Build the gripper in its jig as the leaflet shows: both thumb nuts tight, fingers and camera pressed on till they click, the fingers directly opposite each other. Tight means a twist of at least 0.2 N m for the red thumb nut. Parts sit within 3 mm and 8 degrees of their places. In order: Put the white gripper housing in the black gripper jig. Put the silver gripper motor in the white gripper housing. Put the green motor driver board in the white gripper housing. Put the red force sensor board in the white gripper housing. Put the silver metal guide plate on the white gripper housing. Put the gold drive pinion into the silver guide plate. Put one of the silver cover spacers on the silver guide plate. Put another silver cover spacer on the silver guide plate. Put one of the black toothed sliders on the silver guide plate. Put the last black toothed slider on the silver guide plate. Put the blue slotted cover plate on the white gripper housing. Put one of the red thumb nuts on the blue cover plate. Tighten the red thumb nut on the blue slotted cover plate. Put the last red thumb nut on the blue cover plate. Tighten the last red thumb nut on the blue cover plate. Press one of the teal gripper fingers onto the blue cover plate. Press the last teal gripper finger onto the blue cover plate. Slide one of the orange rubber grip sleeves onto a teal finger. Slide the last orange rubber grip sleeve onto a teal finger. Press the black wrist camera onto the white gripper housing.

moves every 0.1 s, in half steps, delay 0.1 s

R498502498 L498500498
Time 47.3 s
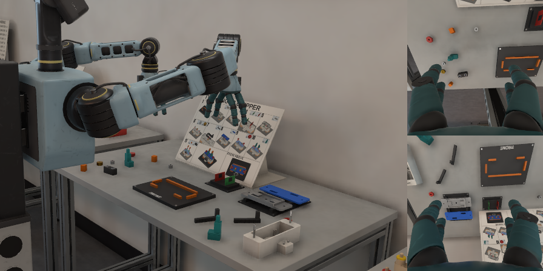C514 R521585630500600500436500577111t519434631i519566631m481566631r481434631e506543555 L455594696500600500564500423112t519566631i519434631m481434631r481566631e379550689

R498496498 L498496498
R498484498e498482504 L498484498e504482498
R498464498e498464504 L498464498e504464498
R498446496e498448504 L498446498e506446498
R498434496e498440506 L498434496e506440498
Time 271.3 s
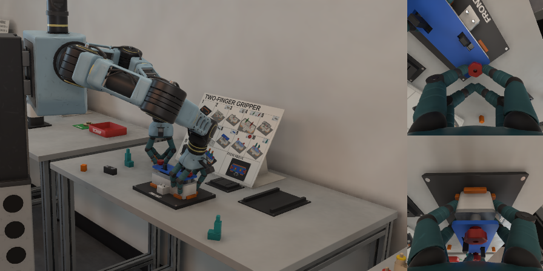C514 R492642632477594525427500432051t519467631i519535631m481535631r481467631e479560553 L470630660500600500400500504019t519518630i519482631m481495626r481505627e431554723

Ri502469491m502469491r502530491 L514500497500596500500t500480492i500530485m500516491
Ri502469491m502469491r502530491 L508500499500558500500
Ri502469491m502469491r502530491
Rt499519496i502469491m502469491r502530491
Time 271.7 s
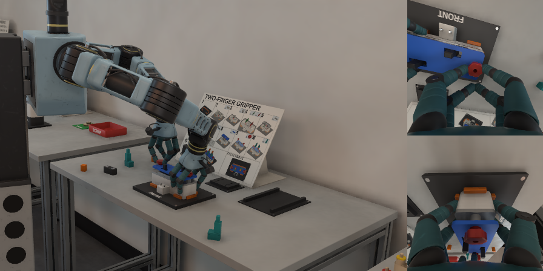C514 R492642632477594525427500432051t519467631i519535631m481535631r481467631e479560553 L472630660500600500420500560019t519518630i519482631m481495627r481505627e432553721

Ri502469491m502469491r502530491 Lt499481492i500529485r500484491
Ri502469491m502469491r502530491
Ri502469491m502469491r502530491 Li501528486m500515492r500485492
Ri502469491m502469491r502530491 L498500504500484498500t500490497i500515494m500508496r500492496
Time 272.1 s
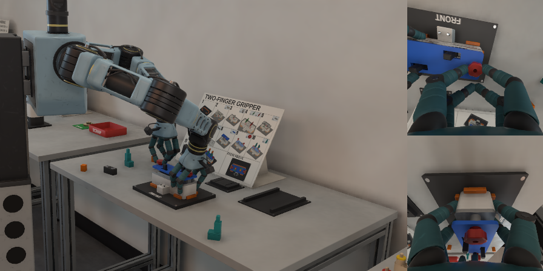C514 R492642632477594525426500432051t518467631i519535631m481535631r481467631e479560553 L472630660500600500422500563019t519518630i519482631m481495627r481505627e432553721

Ri502469491m502469491r502530491 L496500506500460498500t501500500i500501500m500500499r500500499
Ri502469491m502469491r502530491 L489500507500424500500t500502500i500498500m500498500r500502500
Ri502469491m502469491r502530491 L481500509500388500500t500504500i500496500m500496500r500504500
Ri502469491m502469491r502530491 L475502506500362500500t500506500i500493500m500489502r500511502
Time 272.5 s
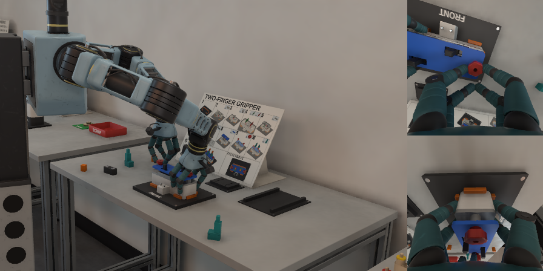C514 R492642632477594525426500432051t518467631i519535631m481535631r481467631e479560553 L472630660500600500413500549023t519520631i519481631m481493627r481507627e432553722

Ri502469491m502469491r502530491 L474502502500348500500t500507500i500493500m500486503r500514503
Ri502469491m502469491r502530491 L472502496500342500500t499503500i500497500m500487503r500513503
Ri502469491m502469491r502530491 L475502492500340500500m500491502r500509502
Ri502469491m502469491r502530491 L475502488500340500500m500494501r500506501
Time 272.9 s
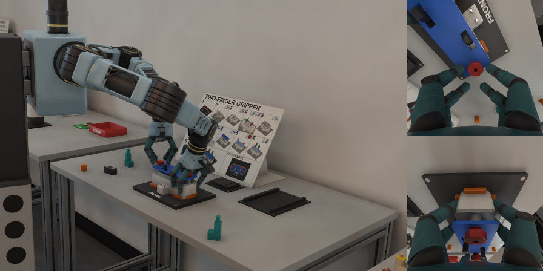C514 R492642632477594525426500432051t518467631i519535631m481535631r481467631e479560553 L468630660500600500406500465036t519526631i519474631m481480630r481520630e431555724

Ri502469491m502469491r502530491 L479502484500340500500t500499500r500504501
Ri502469491m502469491r502530491 L484500479500340498500m500498501
Ri502469491m502469491r502530491 L488500477500340500500
Ri502469491m502469491r502530491 L494500475500340500500
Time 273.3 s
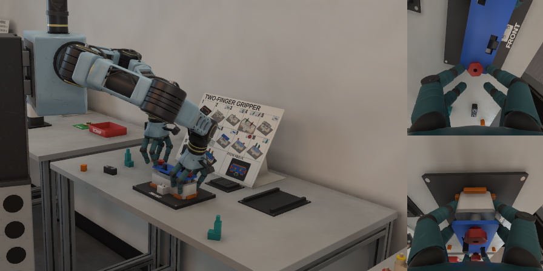C514 R492642632477594525426500432051t518467631i519535631m481535631r481467631e479560553 L465630658500600500465500406034t518525631i519475631m481476631r481525631e430558723

Ri502469491m502469491r502530491 L500502476500340500500
Ri502469491m502469491r502530491 L504502478500350500500
Ri502469491m502469491r502530491 L505502482500368498500
Ri502469491m502469491r502530491 L505502486500402498500
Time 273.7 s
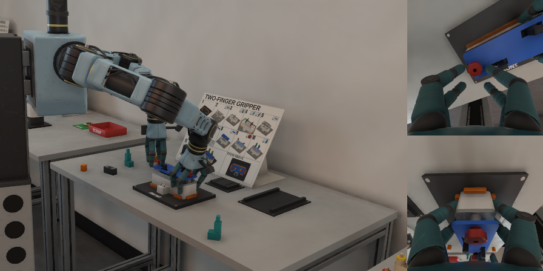C514 R492642632477594525426500432051t518467631i519535631m481535631r481467631e479560553 L465630654500600500537500407034t519525631i519475631m481475631r481525631e431561721

Ri502469491m502469491r502530491 L503500492500440500500
Ri502469491m502469491r502530491 L500502496500472500500
Ri502469491m502469491r502530491 L498502500
Ri502469491m502469491r502530491
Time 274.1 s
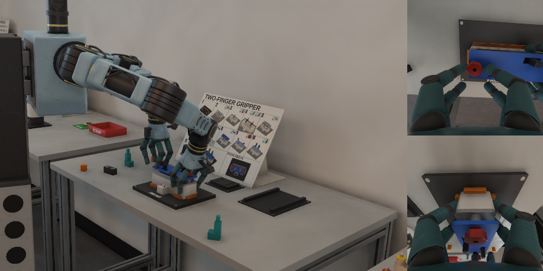C514 R492642632477594525426500432051t518467631i519535631m481535631r481467631e479560553 L466630653500600500573500432034t519525631i519475631m481475631r481525631e431563719

Ri502469491m502469491r502530491
Ri502469491m502469491r502530491
Ri502469491m502469491r502530491 L496500502500502500500t500490500i500510500m500505500r500490500
Ri502469491m502469491r502530491 L496500504500506500500
Ri502469491m502469491r502530491 L494500504500510500500t500495500i500505500m500505500r500495500
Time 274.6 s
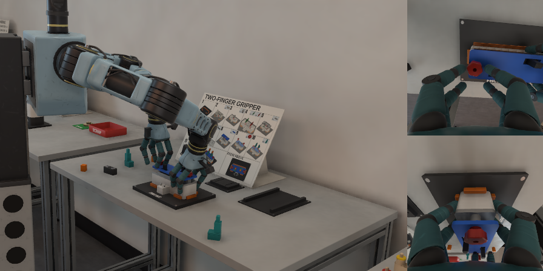C514 R492642632477594525426500432051t518467631i519535631m481535631r481467631e479560553 L466630653500600500573500431023t519519631i519480631m481478631r481519631e431563720

Ri502469491m502469491r502530491 L494500504500516498500t500501500i500499500m500505500r500496500
Ri502469491m502469491r502530491 L494500506500530498500t500500499i500499499m500505500
Ri502469491m502469491r502530491 L493500508500550500500t500497499i500503499m500501499
Ri502469491m502469491r502530491 L491502513500578500500t500486495i500520493m500517493r500483493
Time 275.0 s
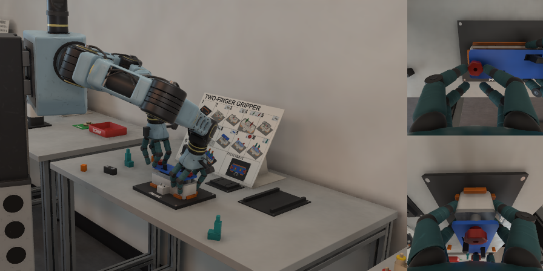C514 R492642632477594525426500432051t518467631i519535631m481535631r481467631e479560553 L466630653500600500563500422024t519520631i519480631m481483631r481516631e431562720

Ri502469491m502469491r502530491 L491502517500610500500t500476489i500535482m500531483r500469482
Ri502469491m502469491r502530491 L490502521500634500500t500471485i500541474m500536476r500464475
Ri502469491m502469491r502530491 L494500526500648500500t500473487i500538477m500524484r500476483
Ri502469491m502469490r502530491 L500500526500652500500t500475488i500536479m500522486r500478485
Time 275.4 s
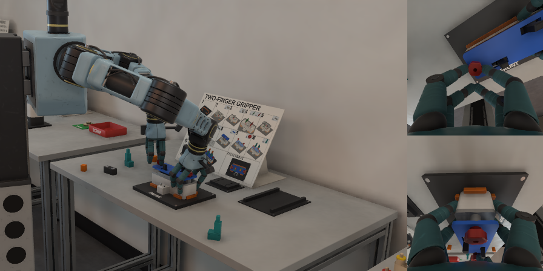C514 R492642632477594525426500432051t518467631i519535631m481535631r481467631e479560553 L465630655500600500514500401019t519517630i519483631m481494626r481504626e431560722

Ri502469491m502469490r502530491 L504500526500654500500t500476489i500535480m500520488r500480487
Ri502469491m502469491r502530491 L510500523500656500500t500477490i500533482m500519489r500481488
Ri501469491m501469491r501530491 L514500521500656500500t500478490m500518489
Ri501469491m501469491r501530491 L517500515500656500500t500478491i500532483m500518490r500482489
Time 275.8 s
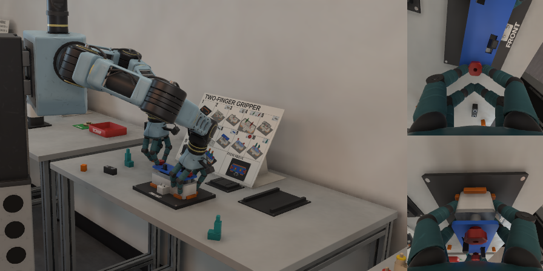C514 R492642632477594525426500432051t518467631i519535631m481535631r481467631e479560553 L466630659500600500437500423019t519518630i519483631m481494627r481504626e430557724

Ri501469491m501469491r501530491 L519500511500656500500t500479491m500517490
Ri501469491m501469491r501530491 L521500508500656498500i500531484r500483490
Rt500519496i501469491m501469491r501530491 L522500502500656500500
Ri501469491m501469491r501530491 L520500498500646500500r500484490
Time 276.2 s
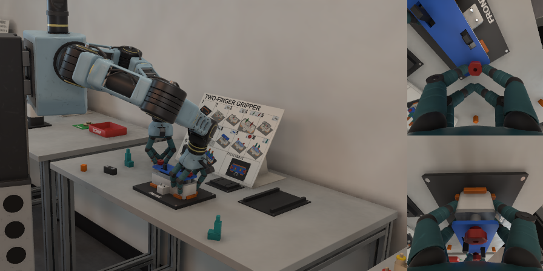C514 R492642632477594525426500432051t518467631i519535631m481535631r481467631e479560553 L469630661500600500400500495019t519518630i519482631m481494627r481504627e431554724

Ri501469491m501469491r501530491 L516500495500628500500t499480491i500530484m500516491
Ri501469491m501469491r501530491 L510500495500596500500
Ri501469491m501469491r501530491 L506500496500558500500
Ri501469491m501469491r501530491
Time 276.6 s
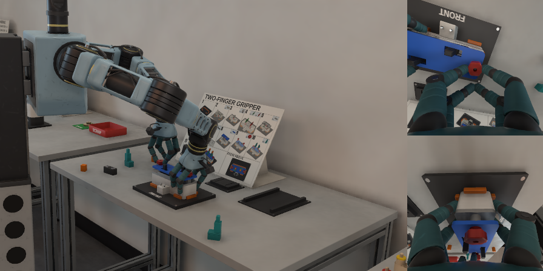C514 R492642632477594525426500432051t518467631i519535631m481535631r481467631e479560553 L472630660500600500418500557019t518518630i519482631m481494627r481504627e432553722

Ri501469491m501469491r501530491
L498500502500504498500
hold
hold
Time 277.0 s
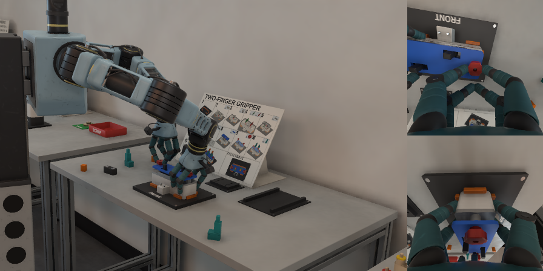C514 R492642632477594525426500432051t518467631i519535631m481535631r481467631e479560553 L472630660500600500423500563019t518518630i519482631m481494627r481504627e432553721

hold
L494500506500474500500t500490497i500516494m500508496r500492496
L489500507500444500500t500501500i500501500m500501500r500501500
L483502509500402500500t500502500i500498500m500498500r500502500
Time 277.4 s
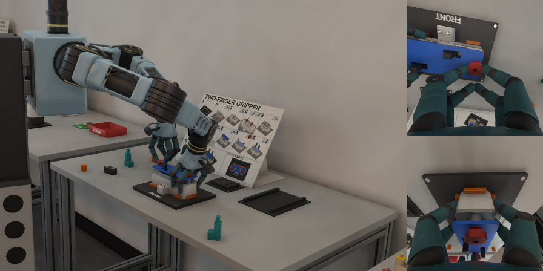C514 R492642632477594525426500432051t518467631i519535631m481535631r481467631e479560553 L472630660501600500417500556021t518518631i519481631m481493627r481505627e432553722

L477502508498372500500t500504500i500496500m500496500r500504500
L474502504498352500500t500507500i500494500m500489502r500511502
L472500500498344500500t500507500i500493500m500487503r500514503
L472500494500340500500t500503500i500497500m500487503r500514503
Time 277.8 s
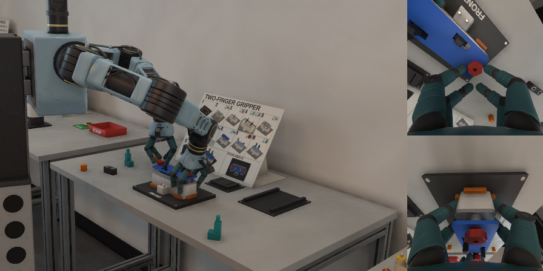C514 R492642632477594525426500432051t518467631i519535631m481535631r481467631e479560553 L469630661500600500400500498031t518524631i519477631m481487628r481512628e431554724

L475502490500340500500m500491502r500510502
L477502486500340500500m500494501
L481502483500340500500r500504501
L486500479498338500500m500498501
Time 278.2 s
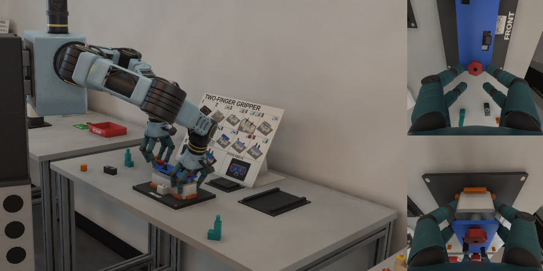C514 R492642632477594525426500432051t518467631i519535631m481535631r481467631e479560553 L466630659500600500436500423035t518525631i519475631m481477630r481523630e430556724

L490502475500338500500
L496502476500338500500
L502502476500342500500
L503502480500358498500
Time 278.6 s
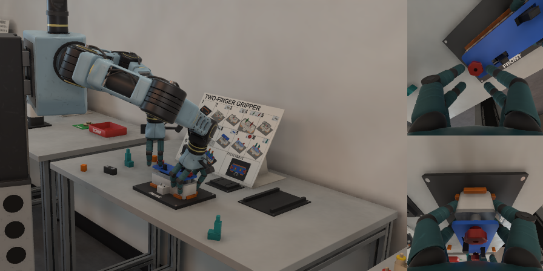C514 R492642632477594525426500432051t518467631i519535631m481535631r481467631e479560553 L465630655500600500517500401034t518525631i519475631m481475631r481525631e430560723

L505502484500382498500
L503500490500422500500
L502500494500458500500
hold
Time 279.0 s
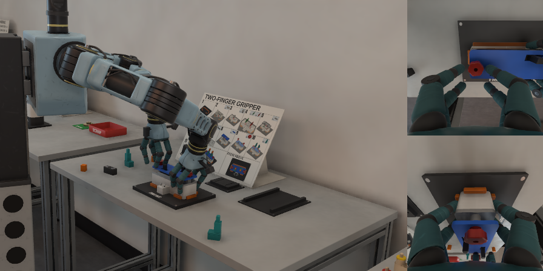C514 R492642632477594525426500432051t518467631i519535631m481535631r481467631e479560553 L466630653500600500570500429034t518525631i519475631m481475631r481525631e431562720

L498502500
hold
hold
L496502502500502500500t500495500i500506500m500505500r500494500
L496502502500506500500t500489500i500511500r500490500
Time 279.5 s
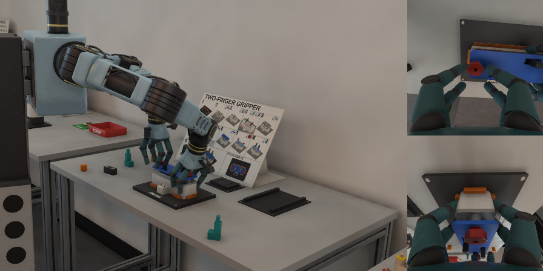C514 R492642632477594525426500432051t518467631i519535631m481535631r481467631e479560553 L466630653500600500573500431033t518524631i519476631m481476631r481524631e431563720

L496502502500512498500i500506500m500505500r500495500
L496502504500520498500t500499500i500506500m500505500r500495500
L493502508500540500500t500502500i500501499m500505500r500497500
L491502511500562500500t500494498i500510497m500508498r500493498
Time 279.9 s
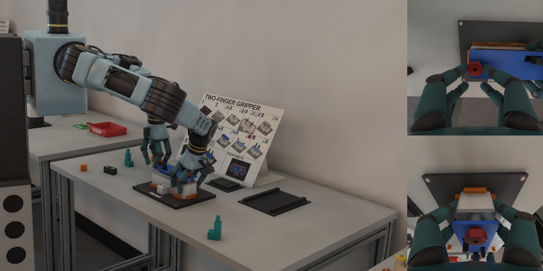C514 R492642632477594525426500432051t518467631i519535631m481535631r481467631e479560553 L466630653500600500566500425023t518520631i519481632m481482631r481517631e431562720

L491500515500596500500t500481493i500525489m500523490r500477490
L491500519500624500500t500471486i500537478m500534479r500466478
L494500524500642500500t500472486i500538477m500530480r500470480
L496500526500652500500t500476489i500535480m500520487r500480487
